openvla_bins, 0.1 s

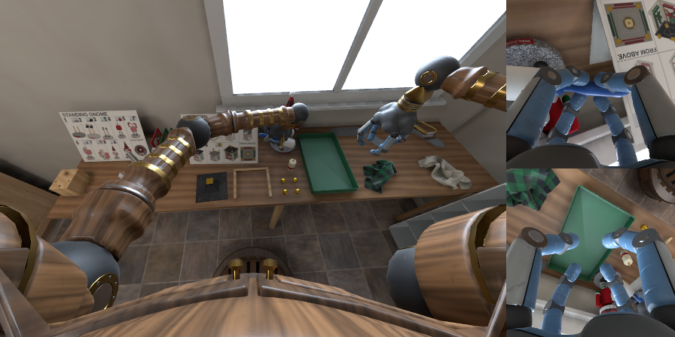R 489 -101 689, 0 54 84, -97 -21 14, 54, tips 0 -37 179, 37 1 179, 0 37 179, -37 0 179. L 92 -178 947, -33 16 93, -71 61 -35, 25, tips 0 22 177, 20 4 177, 0 -23 177, -24 -4 177. Base. Head 0 57. Camera 869, 0 -54 -84

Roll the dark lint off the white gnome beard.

128 128 128 128 128 128 71 128 128 128 128 128 128 128 128 128 128 128 128 127 129 130 128 128 128 13 128 128 128 128 128 128 128 128 128 128 128 128 128 128 128 128 128
